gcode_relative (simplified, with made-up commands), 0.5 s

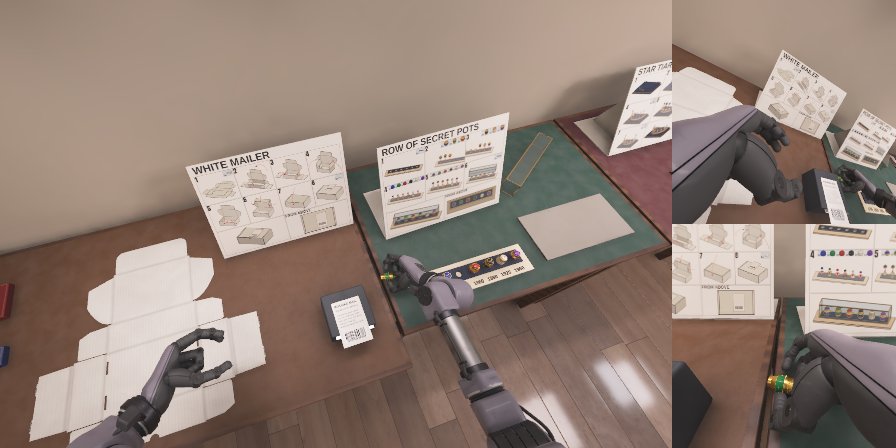R 481 -258 7, 15 55 -82, 97 -26 0, 18, tips 16 23 108, 23 70 110, 5 43 74, -11 40 66, -27 37 60. L 369 171 236, 8 -90 -43, -95 -20 23, 48, tips 15 -15 124, 23 -78 125, 5 -78 125, -11 -40 66, -27 -38 59. Base. Head -17 60. Camera 224 -20 877, 47 -15 -87, -30 -96 0

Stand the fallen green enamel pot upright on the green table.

T1 G91 G1 X0.5 Y1.1 Z-1.8 A0.0 B0.0 C0.0 S9.8
T1 M100 (thumb) 0.1 7.5 -0.3
T1 M100 (index) 0.0 -7.1 -0.1
T2 G91 G1 X0.0 Y0.0 Z0.0 A0.0 B0.0 C0.0 S47.8
